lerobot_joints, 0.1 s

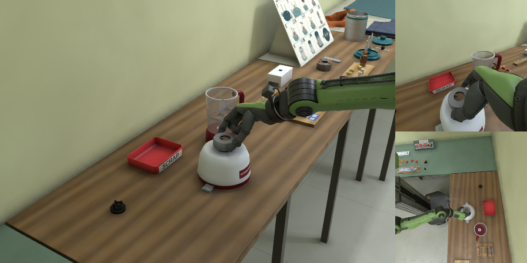R joints -21 33 103 -35 95, 445 -345 106, 53 37 -77, 57 -82 0, 38, tips 15 10 125, 15 83 126, 6 44 74, -10 40 66. Torso joints 850. Base. Camera 219 592 656, 27 -83 -48, -95 -30 0
{"j1.pos": -20.5, "j2.pos": 33.4, "j3.pos": 103.2, "j4.pos": -34.6, "j5.pos": 94.9, "grip.pos": 39, "thumb_x.pos": 14.8, "thumb_y.pos": 10.2, "thumb_z.pos": 124.6, "index_x.pos": 15.2, "index_y.pos": 82.6, "index_z.pos": 125.5, "middle_x.pos": 6.2, "middle_y.pos": 43.6, "middle_z.pos": 74.4, "ring_x.pos": -9.9, "ring_y.pos": 40.3, "ring_z.pos": 65.8, "t1.pos": 850.1, "forward.pos": 0.0, "left.pos": 0.0, "turn_left.pos": 0.0}

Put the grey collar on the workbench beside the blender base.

{"j1.pos": -20.5, "j2.pos": 33.4, "j3.pos": 103.2, "j4.pos": -34.6, "j5.pos": 94.9, "grip.pos": 37, "thumb_x.pos": 15.2, "thumb_y.pos": 13.4, "thumb_z.pos": 124.5, "index_x.pos": 15.6, "index_y.pos": 77.6, "index_z.pos": 125.5, "middle_x.pos": 6.2, "middle_y.pos": 43.7, "middle_z.pos": 73.7, "ring_x.pos": -9.9, "ring_y.pos": 40.6, "ring_z.pos": 66.1, "t1.pos": 850.1, "forward.pos": 0.0, "left.pos": 0.0, "turn_left.pos": 0.0}
